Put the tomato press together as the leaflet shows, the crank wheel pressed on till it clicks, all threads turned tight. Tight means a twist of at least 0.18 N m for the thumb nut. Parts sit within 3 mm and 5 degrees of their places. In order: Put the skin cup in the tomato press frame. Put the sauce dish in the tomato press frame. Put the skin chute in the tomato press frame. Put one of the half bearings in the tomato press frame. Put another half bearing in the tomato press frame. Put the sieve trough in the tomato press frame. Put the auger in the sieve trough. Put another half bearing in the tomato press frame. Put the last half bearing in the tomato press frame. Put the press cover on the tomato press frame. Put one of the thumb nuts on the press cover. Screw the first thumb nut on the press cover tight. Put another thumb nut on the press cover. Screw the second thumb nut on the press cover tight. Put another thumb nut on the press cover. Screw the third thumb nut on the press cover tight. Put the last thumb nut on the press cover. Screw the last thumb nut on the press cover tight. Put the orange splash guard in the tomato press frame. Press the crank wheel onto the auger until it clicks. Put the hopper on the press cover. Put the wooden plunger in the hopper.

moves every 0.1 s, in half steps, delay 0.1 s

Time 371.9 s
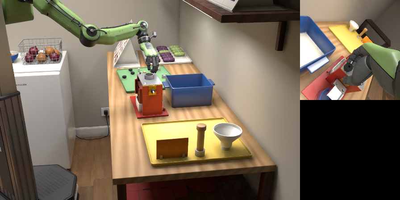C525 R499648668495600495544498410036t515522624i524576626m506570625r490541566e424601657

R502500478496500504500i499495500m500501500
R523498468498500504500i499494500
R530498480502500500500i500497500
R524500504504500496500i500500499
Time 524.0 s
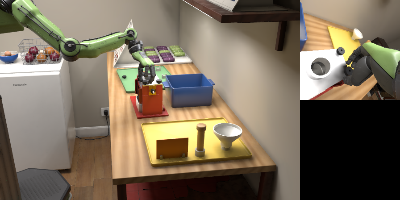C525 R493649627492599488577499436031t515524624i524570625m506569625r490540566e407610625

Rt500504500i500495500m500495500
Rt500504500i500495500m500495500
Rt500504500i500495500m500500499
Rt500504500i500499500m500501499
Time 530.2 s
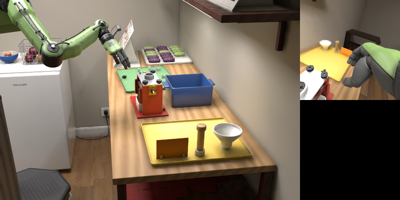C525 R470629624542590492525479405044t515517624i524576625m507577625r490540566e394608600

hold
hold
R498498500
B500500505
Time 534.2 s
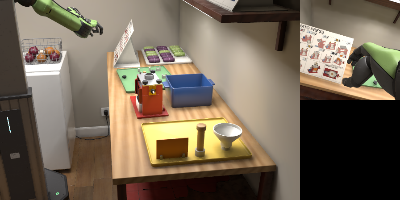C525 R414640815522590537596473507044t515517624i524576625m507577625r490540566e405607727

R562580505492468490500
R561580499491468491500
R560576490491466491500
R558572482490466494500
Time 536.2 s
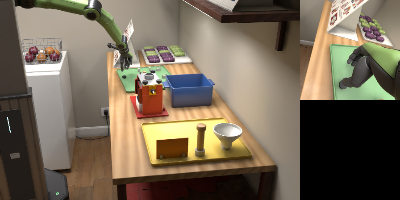C525 R459679764488599494532509594044t515517624i524576625m507577625r490540566e423577710

R508510448492488498500
R500536475504500486500
R497534490507504487500
hold
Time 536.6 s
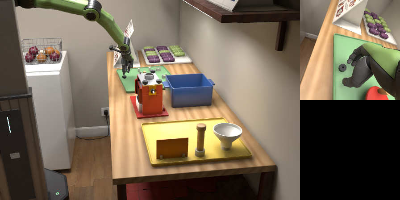C525 R460684757493599492528509595044t515517624i524576625m507577625r490540566e422580706

hold
hold
R493504513501512497500
R487510523501524493500
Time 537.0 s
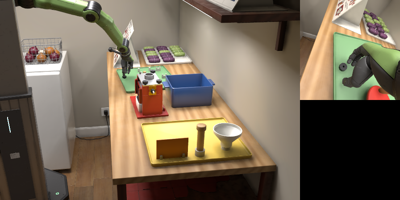C525 R460685758494600493531509594044t515517624i524576625m507577625r490540566e422580706

R486518524506528490500
R489524517510522490500
R493528508510512492500
R496526500509504495500
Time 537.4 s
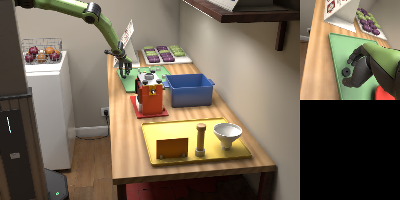C525 R458689762499600498546502589044t515517624i524576625m507577625r490540566e421584703

R497516499
hold
hold
hold
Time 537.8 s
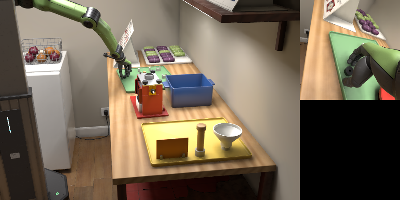C525 R458691762500600500546500589044t514518624i524576625m507577625r490540566e420588702

Rt501504500i500497500m500496500
Ri500496500m500495500
Rt501505500
R500500500i500496500m500495500
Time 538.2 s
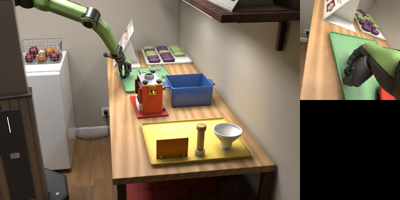C525 R458691762500600501546499589035t515522624i524572625m507572625r490540566e420588702

Rt500503500m500495500
Ri500497500
Rt500503500i500497500m500495500
Ri500497500m500495500
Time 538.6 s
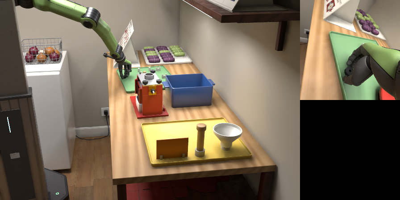C525 R458691762500600501546499589029t515524624i524569625m507567625r490540566e420588702

Rt500503500i500497500m500495500
Rt500503500i500497500m500495500
Rt500503500i500497500m500495500
Rt500498501i500497501m500501500
Rt500498500i500497500
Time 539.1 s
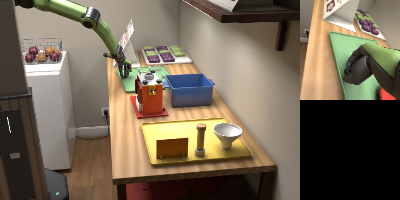C525 R458691762500600501546499589023t515525624i524564625m507562626r490540566e420588702

Ri500496500m500501499
Ri500495500
Ri500496500
Ri500495500
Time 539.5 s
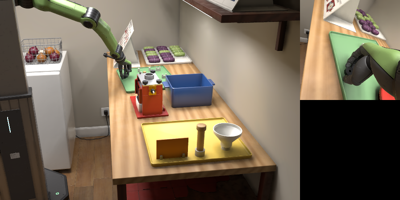C525 R458691762500600501546499589023t515524624i524559625m507563625r490540566e420588702

Ri500495500
Rt500504500i500499500
Rt501510498i499498498m499497499r500500498
R500498500t501512498i499497498m499496499r500500497
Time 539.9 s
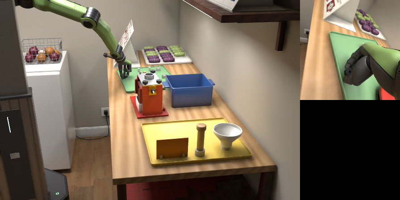C525 R458691762500600501546499589021t515525624i524558626m507563625r490540566e420588702

R504482500496500502500i499495498m500495499
R505468504493500504500t501510498i499492498r500500497
R500462525494504501500t501512497i498491497m500494498r500500497
R494466547500510496500t501513496
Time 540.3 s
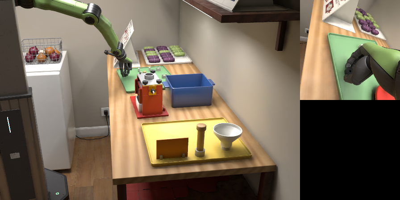C525 R458686764499600497547503588018t515527624i524558625m507562625r490540562e422581706

R492474568510514490500t502514497r500500497
R491482580520518482500
R489482584523522480500r500501497
R484478584522524481500t502515496m500494497
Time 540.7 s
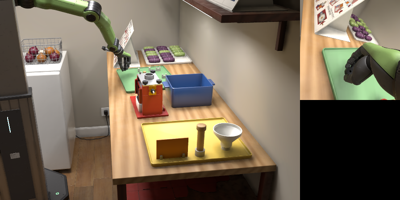C525 R457681780510599508558488581018t515527624i523558625m506561625r490541559e421583710

R479474582521526484500t502514497r500501498
R474468582519530485500m500495498r500501498
R469460581517532489500
R462454580515532490500
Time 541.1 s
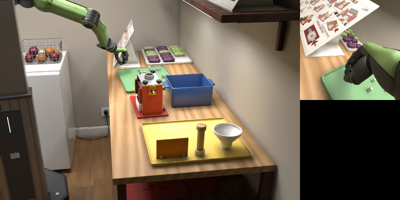C525 R451674799524595519573469562018t515527625i523558625m507561625r490542556e417593712

R453446576511534494500
R444438572508536498500
R437432564506534503500t502514496r500501500
R432430555504532507500t502516495i499492497m499494497
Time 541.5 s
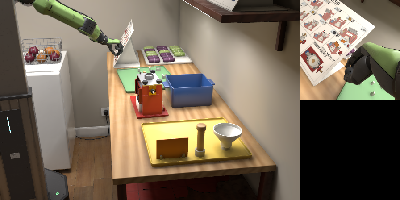C525 R439661813529594517585466540018t515527624i523558625m507561625r490543556e409604721

R429430546501530511500t502518495i499491497m499493497
R425428539500526512500t502515495m499494497
R424428532499522514500t502514496i498492497m500494498
R423426526497520515500
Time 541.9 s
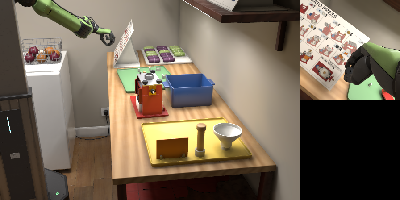C525 R423646821522597512594475523018t515527624i524558625m506561625r490543556e400609734

R426426520495516516500t502516496i498491497
R426426515493514517500t502514496i499492497
R431432511493512517500t502516496i499491497m500493497
R439438506495508516500t502514496i499492497m500494497
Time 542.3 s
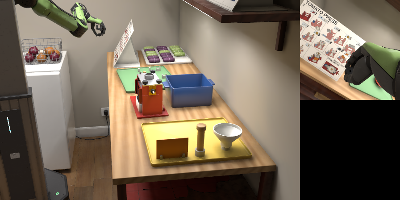C525 R408631824511599507598488515017t515527624i524558625m506561625r490543556e392609746

R464462501t502516496i498491497m500493497
R488486500499502503500t502513497i498493498m499495498
hold
hold
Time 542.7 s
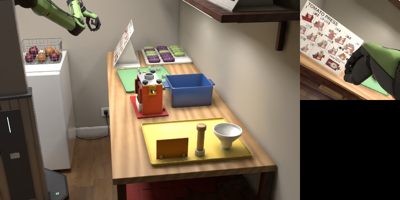C525 R405628824508599506599491514018t515527624i524558626m506561625r490543556e389608749

hold
hold
B498500500
B493500498
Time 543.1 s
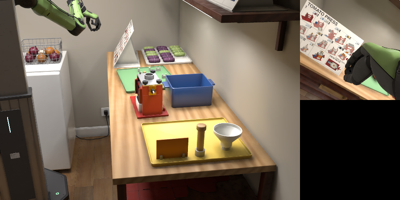C525 R405628824508599506599491514018t515527624i524558626m506561625r490543556e389608749

B485500496
B476500494
B468500492
B461500490
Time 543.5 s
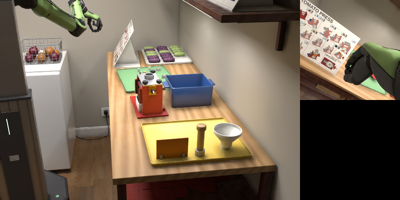C525 R411628811509599506599491512018t515527624i524558626m506561625r490543556e393608739

B454500488
B447501486
B442501484
B437501483
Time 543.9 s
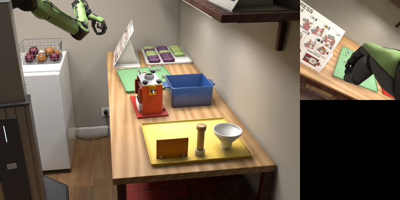C525 R422628789509599505599491508018t515527624i524558626m506561625r490543556e402608714

B433501483
R497500499500500500500 B430501481
B428501481
Rt500513497i498492497 B426501480
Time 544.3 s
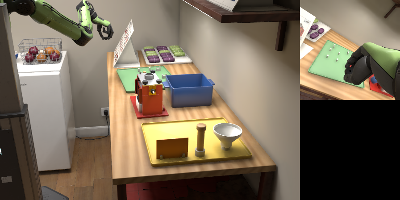C525 R435628754509599505600491503018t515527624i524558626m506561625r490543556e412608681

R502498499 B426501480
B427501480
B430502480
B432502481
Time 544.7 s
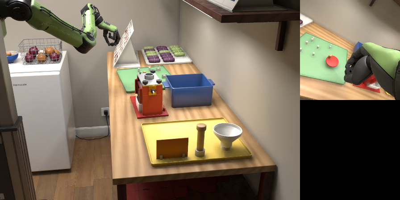C525 R449628716509599505600491497018t514527624i523558625m506561625r490543556e420608645

R497500502 B435501483
B439501486
B445501485
B451501487
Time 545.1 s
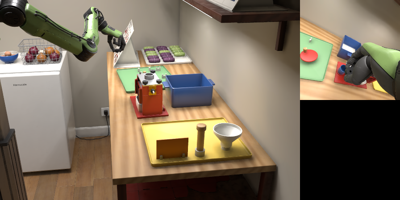C525 R457628684509599504599491492018t514527624i523558625m506561625r490543556e426608614

B457501490
B465500491
Rt503514496 B472500493
B481500495
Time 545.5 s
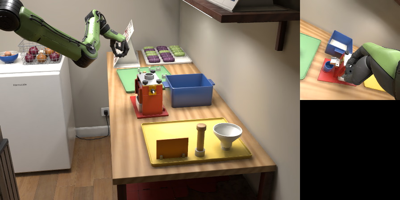C525 R462628665509599504599491489018t514527624i523558625m506561625r490543556e428608596

B489500496
hold
hold
hold
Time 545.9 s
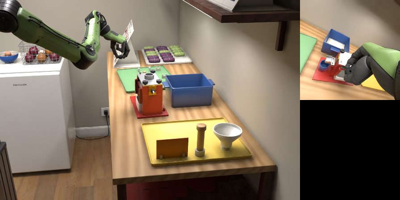C525 R462628662510599504599491489018t515527624i523558625m506561625r490543556e428608593

hold
hold
hold
hold
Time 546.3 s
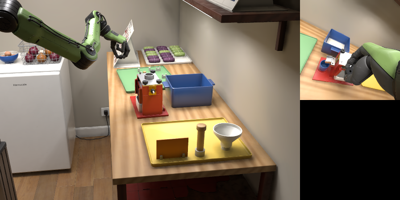C525 R462628661510599504599491488018t515527624i523558625m506561625r490543556e429608593

hold
R528514509499502501500t501513497
R560530515497506506500
R582544517496508507500t501514497i499491497
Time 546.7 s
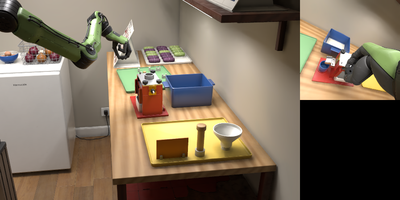C525 R468631663508600502599493487018t514527624i523558625m506561625r490543556e429607595

R587554511497506508500t502516496m500494498
R578554501497506508500t502519495i499490496m500493497
R561544495498506507500i498489496m500492497
R533526494498502504500t502521494i498488495m500490496
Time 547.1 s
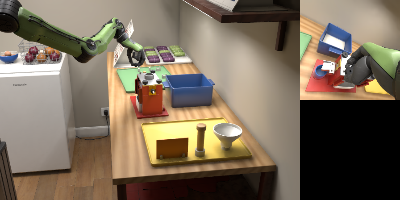C525 R485643664501600499598499482017t514527624i524557625m506561625r490543556e428602600

hold
R501500499t503518495i498490496m500492497
Rt503515496i498492497m500494498
hold
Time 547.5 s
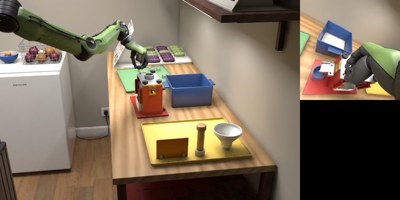C525 R486643663501600499598499482017t514527624i524557625m506561625r490543556e428601601

hold
hold
hold
R499498499
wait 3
R503504503497492500500
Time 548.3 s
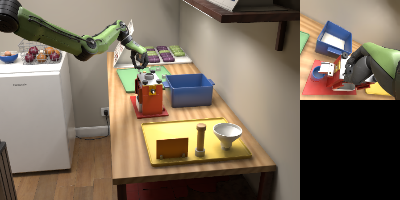C525 R486643663501600499598499482017t514527624i524557625m507561625r490543556e429602601

R504508504494484500500
R501512504494486500500
R500514503497492500500
R501510501500496500500
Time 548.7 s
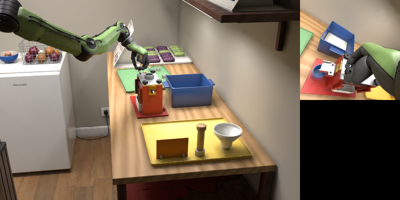C525 R486645664501600496600498491017t514527624i524557625m507561625r490543556e428602601

R500504500
hold
hold
Rt504515496m499493497
hold
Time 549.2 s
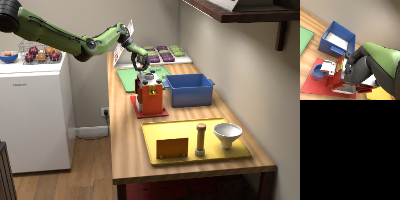C525 R486646664501600496600498492017t515527624i524557625m506561625r490543556e428602600

R500500500
R500502500501500499500
R501502499
R500504497501500499500
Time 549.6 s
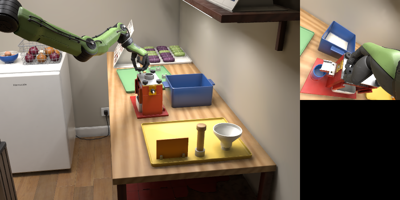C525 R486646664502600496600498492017t516527624i524557625m506560625r490543556e428603600

R500504500
R499506501
R499508501t501516496m500494498
R499514499500498500500
